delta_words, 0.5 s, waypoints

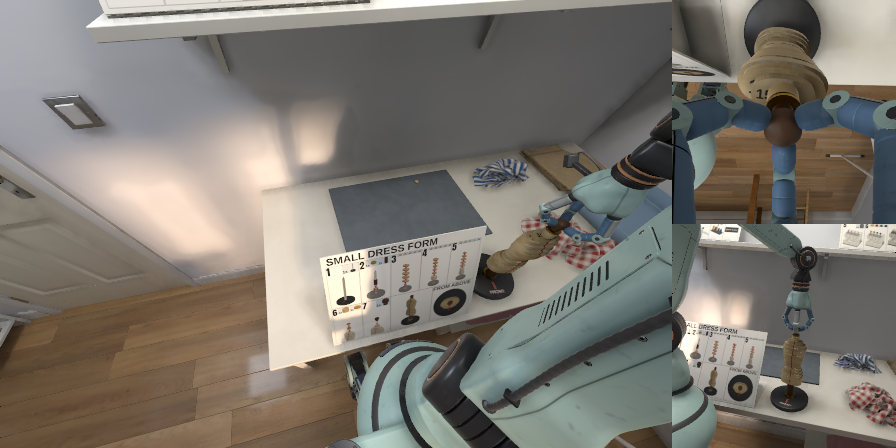R 505 420 283, 1 100 1, 96 -1 -28, 21, tips 0 -19 131, 16 8 131, -16 9 131. Base. Camera 725, 0 82 57, 100 0 0

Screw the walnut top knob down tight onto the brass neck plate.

R left 1 near 1 tipaway 1 cw 62 close 15t500504497i493499497m505495496 B500500500
